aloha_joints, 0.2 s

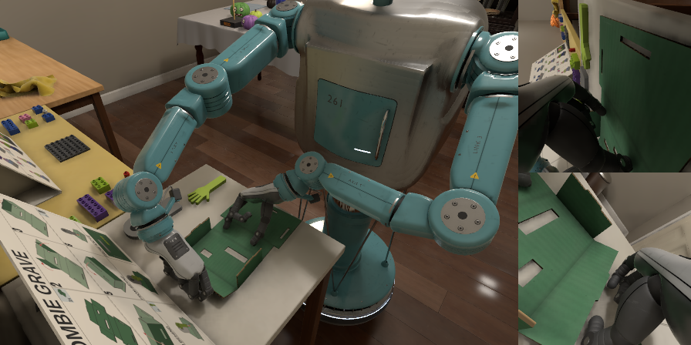R joints 86 5 -97 28 -53 58 91, 645 -59 765, 15 -2 -99, -6 100 -3, 28, tips 16 17 107, 16 77 107, 6 44 74. L joints 66 16 -96 108 0 -58 10, 472 -73 775, 73 6 -68, -8 100 0, 44, tips 15 -7 124, 15 -87 126, 6 -44 74. Torso joints 229. Base. Camera 805 279 1337, -59 -52 -62, -65 76 -1
[1.158, 0.286, -1.675, 1.886, 0.005, -1.007, 0.180, 0.45, 0.015, -0.007, 0.124, 0.015, -0.087, 0.126, 0.006, -0.044, 0.074, 1.505, 0.088, -1.698, 0.483, -0.921, 1.007, 1.590, 0.29, 0.016, 0.017, 0.107, 0.016, 0.077, 0.107, 0.006, 0.044, 0.074, 0.229, 0.000, 0.000, 0.000]

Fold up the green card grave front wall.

[1.131, 0.290, -1.684, 1.862, -0.029, -0.981, 0.189, 0.45, 0.015, -0.007, 0.124, 0.015, -0.088, 0.125, 0.006, -0.044, 0.074, 1.479, 0.001, -1.673, 0.300, -0.899, 1.071, 1.496, 0.29, 0.016, 0.017, 0.107, 0.017, 0.077, 0.108, 0.006, 0.044, 0.074, 0.229, 0.000, 0.000, 0.000]
